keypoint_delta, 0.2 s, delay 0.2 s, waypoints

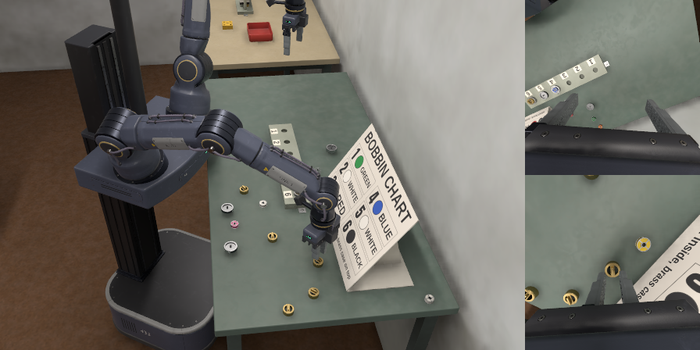R 164 1103 964, 0 100 0, 68 0 74, 22. L 111 811 1673, 0 100 0, 41 0 91, 110. Base. Camera 1155, 0 65 76, 100 0 0

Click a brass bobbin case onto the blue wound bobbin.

R500522499500500502500500502 L500500500500500500500500500 B500500500
